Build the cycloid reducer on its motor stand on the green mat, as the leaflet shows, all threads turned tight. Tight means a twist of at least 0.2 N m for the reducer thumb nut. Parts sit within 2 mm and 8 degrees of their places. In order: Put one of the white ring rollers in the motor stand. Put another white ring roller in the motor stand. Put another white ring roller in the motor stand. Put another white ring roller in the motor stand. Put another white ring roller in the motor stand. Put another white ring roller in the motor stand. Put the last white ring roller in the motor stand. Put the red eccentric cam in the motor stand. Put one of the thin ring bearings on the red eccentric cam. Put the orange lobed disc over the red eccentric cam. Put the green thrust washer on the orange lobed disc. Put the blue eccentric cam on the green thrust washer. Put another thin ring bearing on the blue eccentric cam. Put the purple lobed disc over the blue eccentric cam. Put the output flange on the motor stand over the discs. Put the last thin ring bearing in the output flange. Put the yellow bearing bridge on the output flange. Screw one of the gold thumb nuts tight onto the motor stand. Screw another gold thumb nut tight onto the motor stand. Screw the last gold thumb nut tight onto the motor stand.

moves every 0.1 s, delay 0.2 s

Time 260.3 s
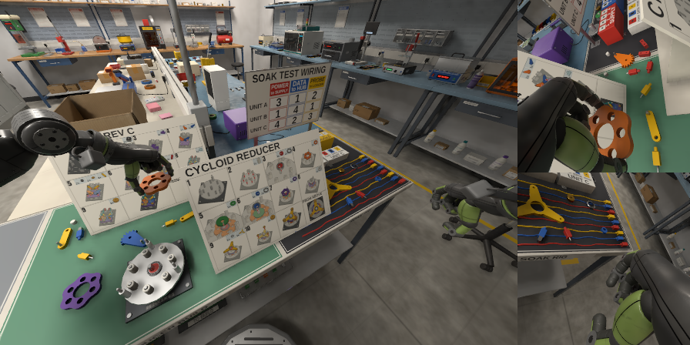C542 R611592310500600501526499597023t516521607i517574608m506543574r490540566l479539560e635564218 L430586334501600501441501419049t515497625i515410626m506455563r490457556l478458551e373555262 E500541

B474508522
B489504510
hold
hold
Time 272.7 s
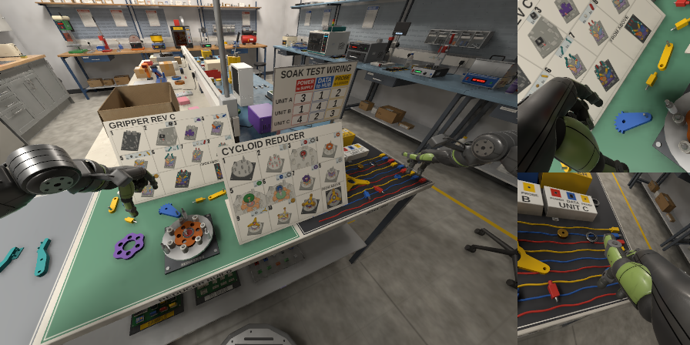C542 R634601359489599504530500595000t555604574i521574625m504638615r487575622l461620589e631552258 L419596328499600500494500400057t515502625i515405626m506456574r490460566l479461560e368557246 E500541

L493496502500492500500
L496498501500496500500
hold
hold
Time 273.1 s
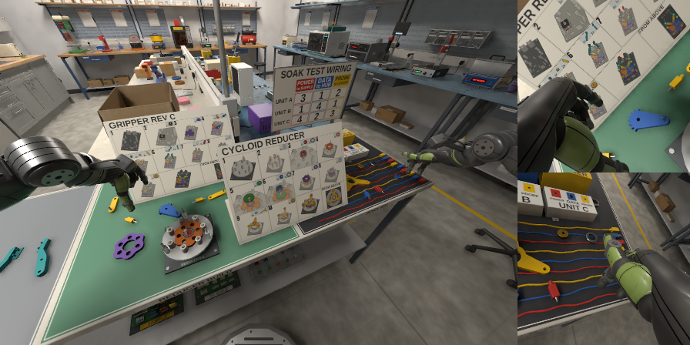C542 R634601359489599504530500595000t555604574i521574625m504638615r487575622l461621588e631551258 L415594330500600500513500401057t515502625i515405626m506456574r490460566l479461560e368557248 E500541

hold
hold
hold
R500498498
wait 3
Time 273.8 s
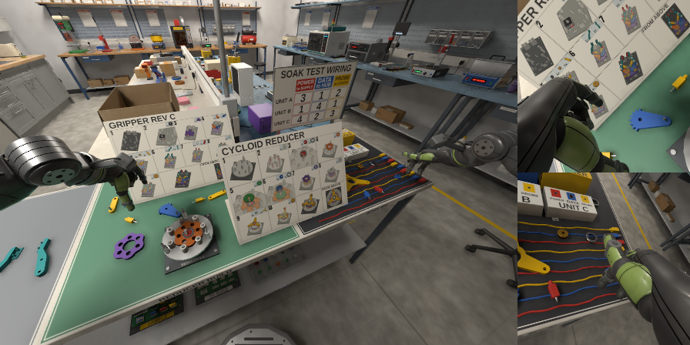C542 R634601359488599504530500595000t555604574i521574625m504638615r487575622l461621588e631552257 L415594331500600500514500401057t515502625i515405626m506456574r490460566l479461560e368557249 E500541

B500498503
B500491511
B500481523
B501472536
B501463547
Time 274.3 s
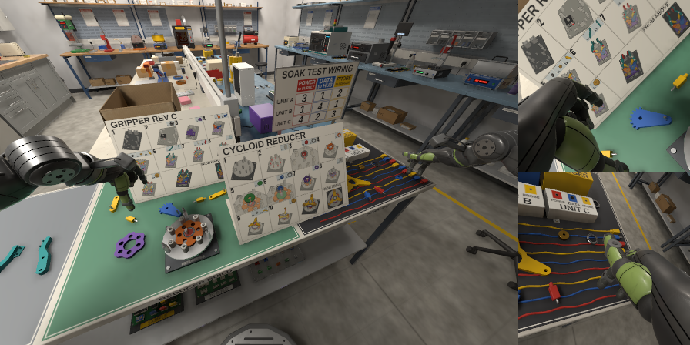C542 R635601359489599504530500595000t555604574i521574625m504638615r487575622l461621588e632552257 L415594331500600500514500401057t515502625i515405626m506456574r490460566l479461560e370557249 E500541

B502456556
B503450564
B503445570
B503443574
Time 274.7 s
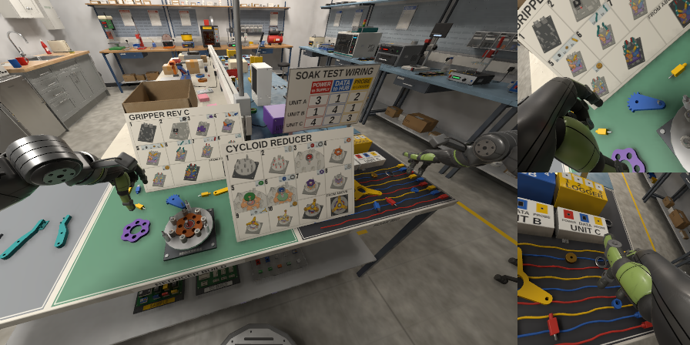C542 R635601359489599504530500595000t555604574i521574625m504638615r487575622l461621588e632552258 L415594331500600500513500401057t515502625i515405626m506456574r490460566l479461560e369557249 E500541

B504441576
B505441576
Rl500502497 B504443573
B503446569
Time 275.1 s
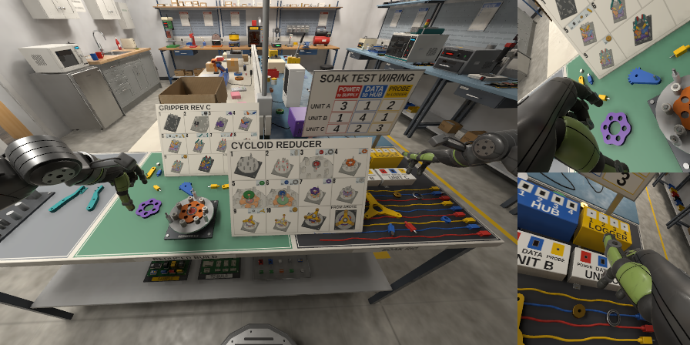C542 R634601359489599504530500595000t555604574i521574625m504638615r487575622l460621588e631552258 L415594331500600500514500401057t515502625i515405626m506456574r490460566l479461560e369557249 E500541

B503451563
B502458554
Rl499502497 B501466544
L496500499500499500500 B501474534
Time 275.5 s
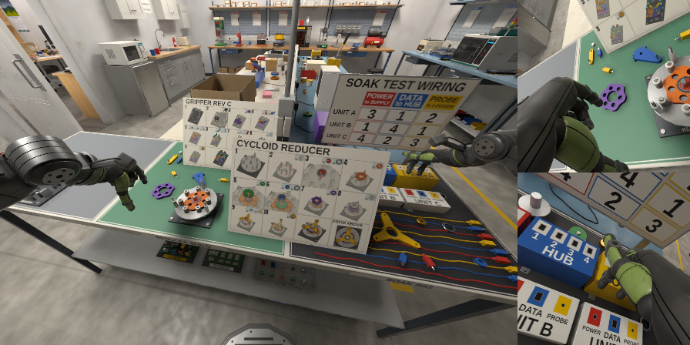C542 R634601359488599504530500595000t555604574i521574625m504638615r487575622l461621588e630552258 L414594331500600500514500401057t515502625i515405626m506456574r490460566l479461560e368557249 E500541

B500483522
hold
hold
hold
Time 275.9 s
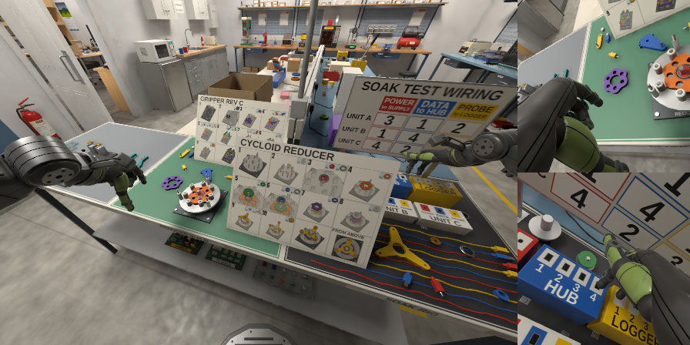C542 R633601359488599504530500595000t555604574i521574625m504638615r487575622l461621588e630551257 L414594331500600500514500401057t515502625i515405626m506456574r490460566l479461560e367557248 E500541

hold
hold
hold
hold
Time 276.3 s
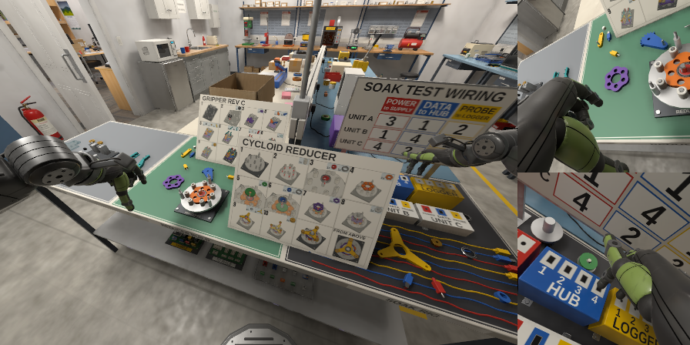C542 R634601359489599504530500595000t555604574i521574625m504638615r487575622l461621588e632551257 L415594331500600500514500401057t515502625i515405626m506456574r490460566l479461560e369557249 E500541

Rl499502497
hold
hold
R498490498
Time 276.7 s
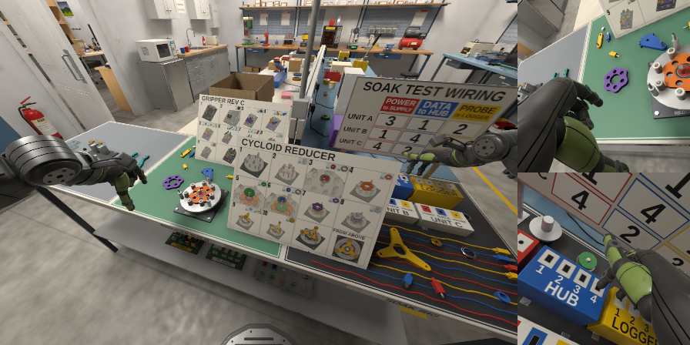C542 R634601359488599504530500595000t555604574i521574625m504638615r487575622l461621588e631552257 L415594331500600500514500401057t515502625i515405626m506456574r490460566l479461560e368557249 E500541

R497481498
R497480497
R497483497500501499500
R498490498
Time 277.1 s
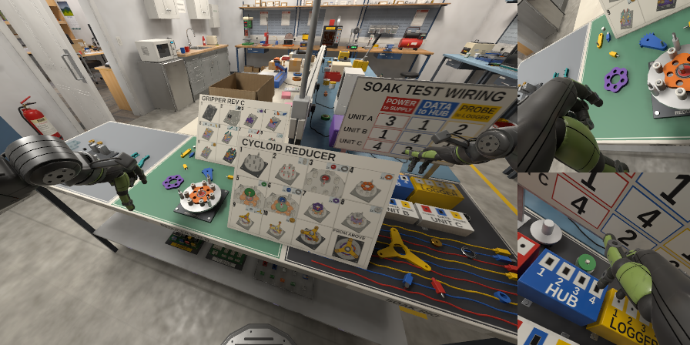C542 R634597359489599504530500595000t555604574i521574625m504638615r487575622l461621588e631551257 L415594331500600500514500401057t515502625i515405626m506456574r490460566l479461560e368557249 E500541

R499496499500500500500
hold
hold
Rm500487507
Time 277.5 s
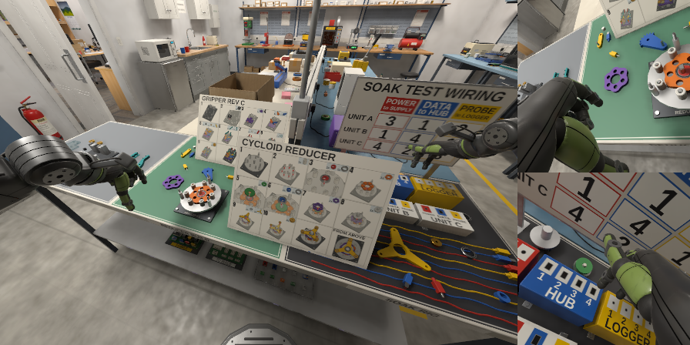C542 R633593358489599504531500595000t555604574i521574625m504638615r487575622l461621588e631550257 L415594331500600500514500401057t515502625i515405626m506456574r490460566l479461560e368557249 E500541

Rm500483509
Rm500483509
Rm500487505
Rm500491502
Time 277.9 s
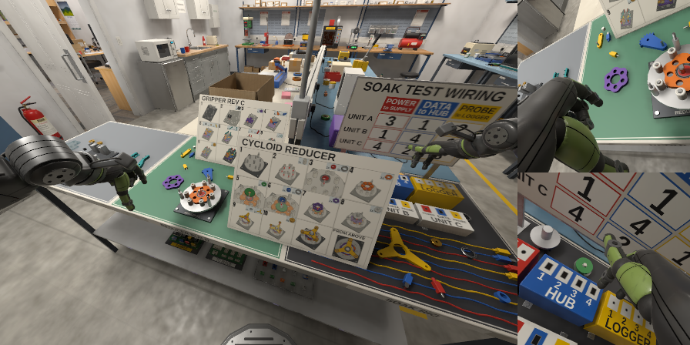C542 R633593358489599504531500595000t555604574i521574625m504625622r487575622l461621588e631550257 L415594331500600500514500401057t515502625i515405626m506456574r490460566l479461560e368557249 E500541

Rm500494501
Rm500495500
Rm500494500
hold
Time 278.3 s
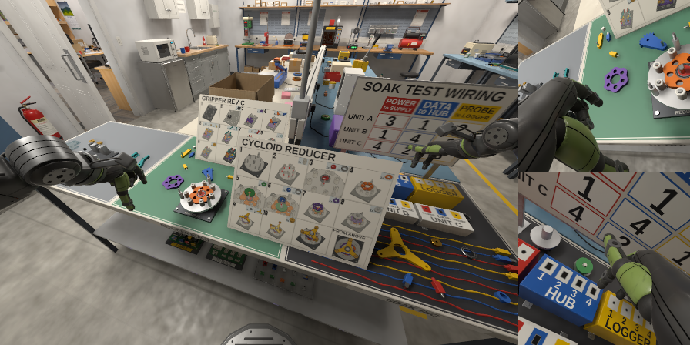C542 R633593358489599504531500595000t555604574i521574625m504613626r487575622l461621588e631550257 L415594331500600500514500401057t515502625i515405626m506456574r490460566l479461560e368557249 E500541

Rm500496499
hold
hold
R497504506504500498500
R494510513509500497500
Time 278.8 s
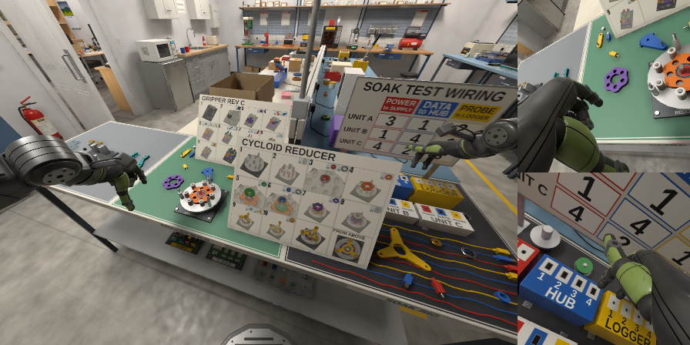C542 R633593358489599504531500595000t555604574i521574625m504606625r487575622l461621588e631550257 L415594331500600500514500401057t515502625i515405626m506456574r490460566l479461560e368557249 E500541

R490516518513500496500
R489519521516500495500
R489518521515500495500
R491517517513500496500
